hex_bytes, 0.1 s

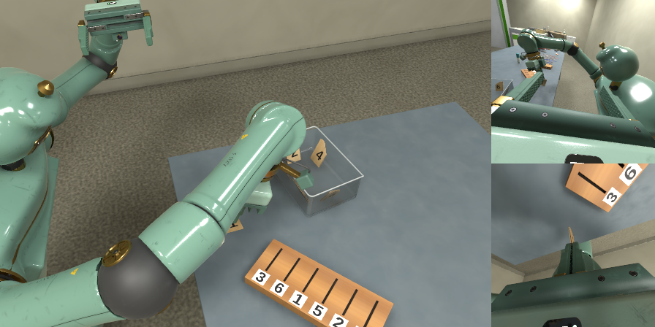R -26 622 490, -33 94 -4, 11 0 -99, 2. L -248 428 755, 23 7 -97, -97 3 -23, 110. Camera 716, 0 71 71, 100 0 0

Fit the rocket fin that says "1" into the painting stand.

8348487B87F08C8780FED800800800800800800000
